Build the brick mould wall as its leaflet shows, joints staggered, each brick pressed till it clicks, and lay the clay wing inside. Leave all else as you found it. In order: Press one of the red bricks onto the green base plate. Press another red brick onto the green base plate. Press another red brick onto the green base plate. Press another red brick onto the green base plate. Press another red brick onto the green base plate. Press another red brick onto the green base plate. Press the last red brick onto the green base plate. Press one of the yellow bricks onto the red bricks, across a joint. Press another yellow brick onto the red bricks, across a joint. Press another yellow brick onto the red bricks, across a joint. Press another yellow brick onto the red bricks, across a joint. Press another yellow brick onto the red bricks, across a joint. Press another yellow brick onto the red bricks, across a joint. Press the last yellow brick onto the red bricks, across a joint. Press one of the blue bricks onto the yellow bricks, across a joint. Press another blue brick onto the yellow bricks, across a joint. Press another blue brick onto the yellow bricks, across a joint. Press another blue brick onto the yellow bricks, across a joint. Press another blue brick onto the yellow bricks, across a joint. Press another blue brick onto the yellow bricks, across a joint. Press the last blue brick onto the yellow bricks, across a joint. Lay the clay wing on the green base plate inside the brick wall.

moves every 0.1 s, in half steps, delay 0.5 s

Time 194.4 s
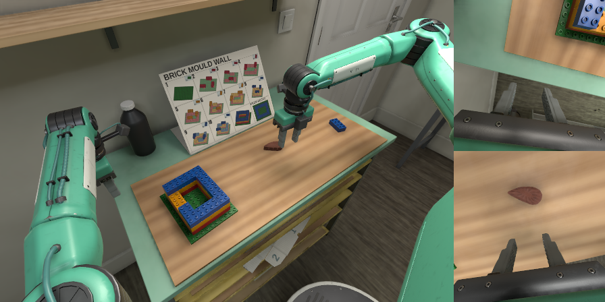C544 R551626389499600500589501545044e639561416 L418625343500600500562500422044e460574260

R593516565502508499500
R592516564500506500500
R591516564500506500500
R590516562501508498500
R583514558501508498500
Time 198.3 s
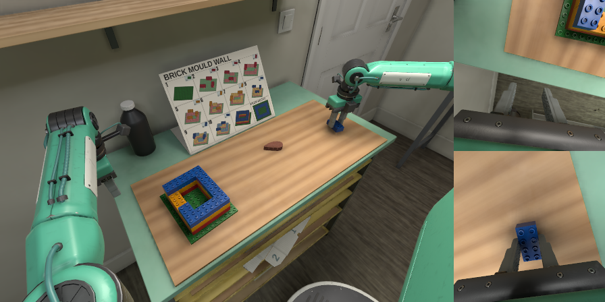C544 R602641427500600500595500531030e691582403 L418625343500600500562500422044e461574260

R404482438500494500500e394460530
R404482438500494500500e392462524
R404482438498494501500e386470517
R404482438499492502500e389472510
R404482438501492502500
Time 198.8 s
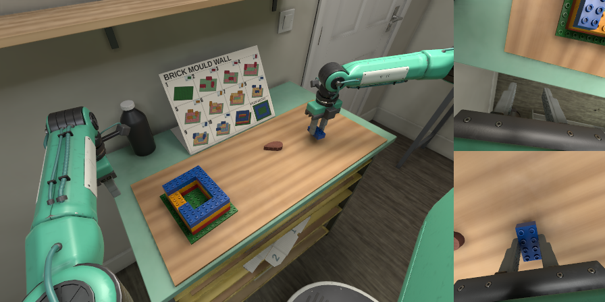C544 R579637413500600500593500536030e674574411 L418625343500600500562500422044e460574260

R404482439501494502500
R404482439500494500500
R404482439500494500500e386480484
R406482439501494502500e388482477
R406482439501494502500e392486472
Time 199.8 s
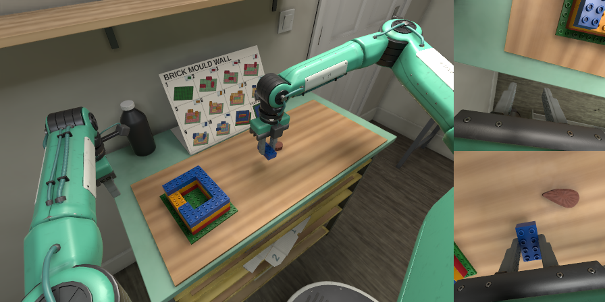C544 R528629382500600500588500547030e617559413 L418626343500600500562500422044e460574260

R404482439501494502500
R404484439501494502500
R406486439501494502500e409506426
R407490441501494502500e411510419
R407496441501494502500
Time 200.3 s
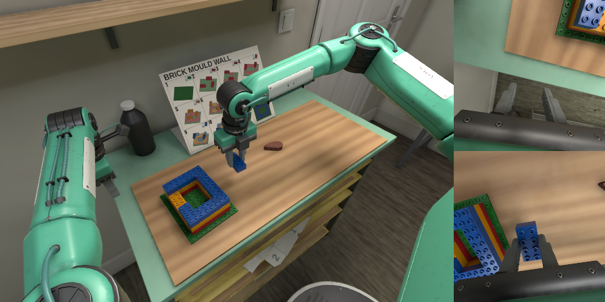C544 R503624366500600500585500552030e590557403 L418626343500600500562500422044e460574260

R412504446501492502500
R429514455501492502500
R450520470
R475518486501498502500
R493510496
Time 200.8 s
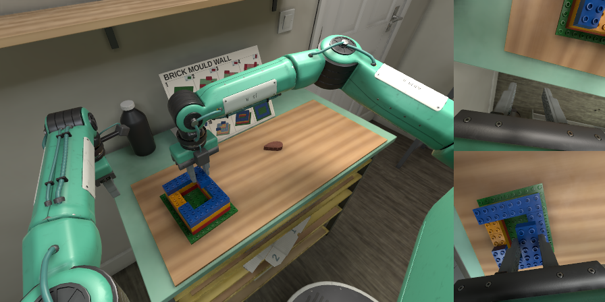C544 R477621350500600500582500557030e566558384 L418625342500600500562500422044e460573260

R502504499
R504502501
hold
hold
hold
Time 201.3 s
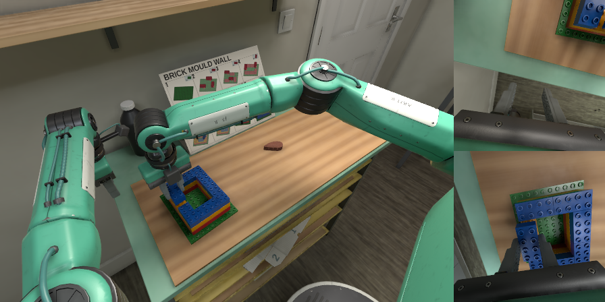C544 R462625341500600500580500561030e552565367 L418626342500600500562500422044e460574260

hold
R504496501
R507498502
R507498502
hold
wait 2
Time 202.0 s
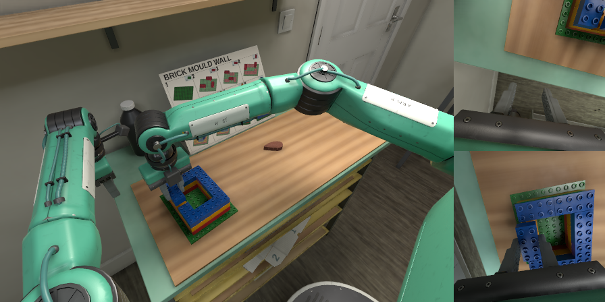C544 R463626341500600500580500561030e552565367 L418626342500600500562500422044e460574260

R506502498495500495500
R508504498490500493500
R506508498
R504506499
R502502501
R501500502
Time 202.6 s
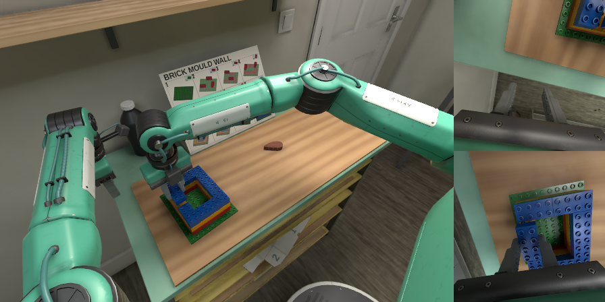C544 R463626341500600500580500561030e552565368 L418626342500600500562500422044e460574260

R502502501504500505500
R504506499508500508500
hold
R504500501
hold
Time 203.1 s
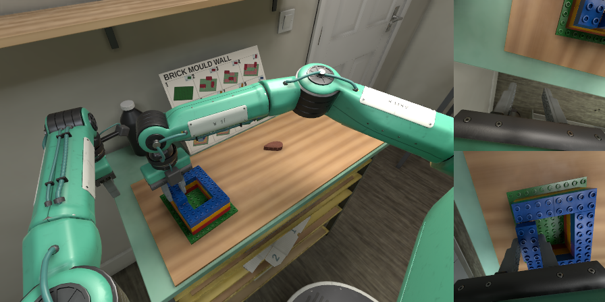C544 R463628341503600496580500561030e552567368 L418626342500600500562500422044e460574260

hold
R502506499
R504514499
R504514499
R502514501
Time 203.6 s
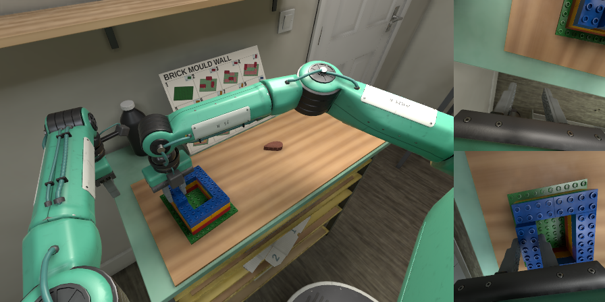C544 R463629341500600500580500561030e552567369 L418625342500600500562500422044e460574260

R502528501
R504544501
R504550501
R504544501501500498500
R504524501
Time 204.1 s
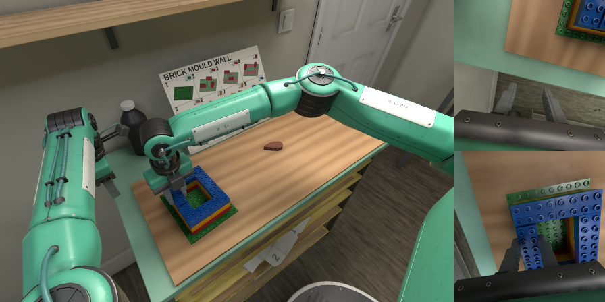C544 R463632341500600500580500561030e552568369 L418626342500600500562500422044e460574260

R504504501
R504500501
hold
hold
hold
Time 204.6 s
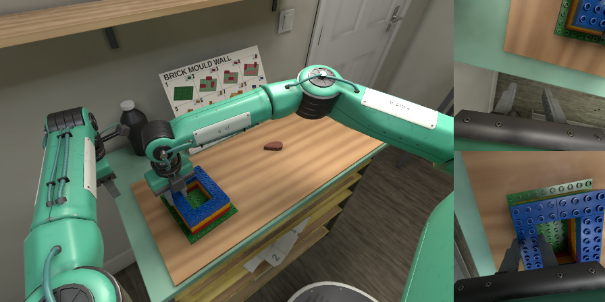C544 R463633341499600500580501561030e552569369 L418625342500600500562500422044e461574260

R504498499499500498514
hold
hold
R504496501
R504490501
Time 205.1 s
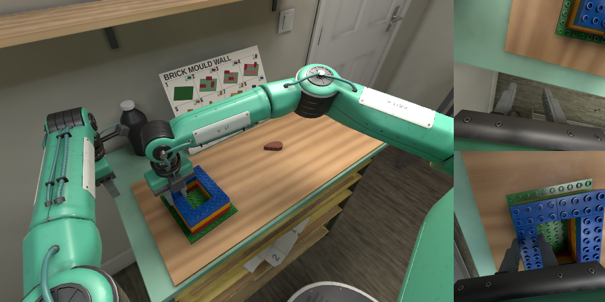C544 R463633341499600500580500561030e552568369 L418625342500600500562500422044e460574260

R504480501501500502494
R504468499
R507462502500496500500
R521470515500488500500
R537484529500478500500
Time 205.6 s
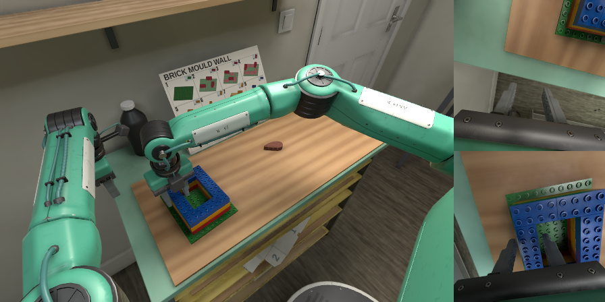C544 R463632341500600500580500561044e552568369 L418625342500600500562500422044e460574260

R559494548500472500500
R575496562500470500500
R584498570500470500500
R586498570499470498500
R585498568499470498500e577496568
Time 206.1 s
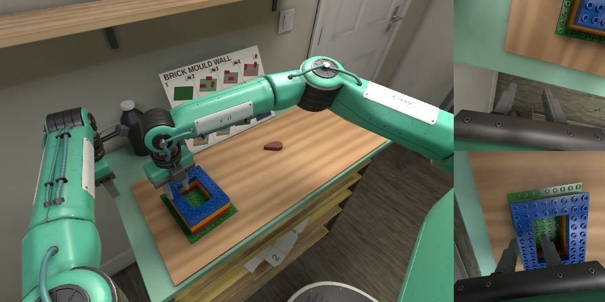C544 R467626344499600500574500567038e556564373 L418626342500600500562500422044e460574260

R586498570500470500500e580498565
R586500570500470500500e581504560
R586500570499470498500e582506554
R586506571499470498500e582510550
R586512570499470498500e588514546
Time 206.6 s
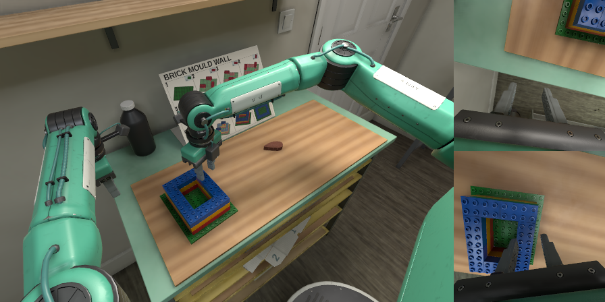C544 R487626362500600500553500585038e575562393 L418626342500600500562500422044e460574260

R586522570500470500500e584520541
R586526570500470500500
R586528570500470500500
R583528568499472498500
R577526561499472498500
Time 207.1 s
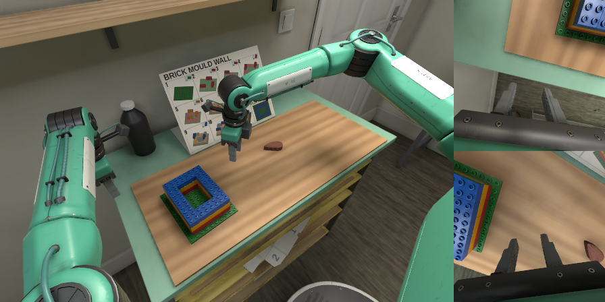C544 R509627380500600500528500596038e598563408 L418625343500600500562500422044e460574260

R567522554500472500500
R548514537500476500500
R526506518502484499500
R508502506502492499500
R502500499
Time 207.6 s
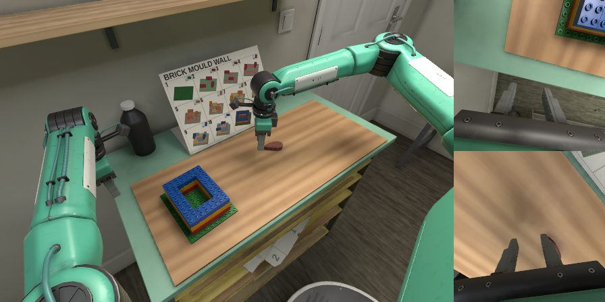C544 R529634397500600500504500600038e617568415 L418625343500600500562500422044e460574260

Re491494498
hold
hold
hold
hold
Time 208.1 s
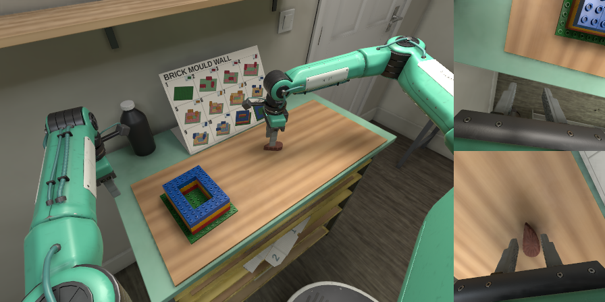C544 R537637404500600500488500599038e629571418 L418625343500600500562500422044e460574260

R499498498
R497498497
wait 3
R501510498500498500500
R499524498
R500532500500498500500
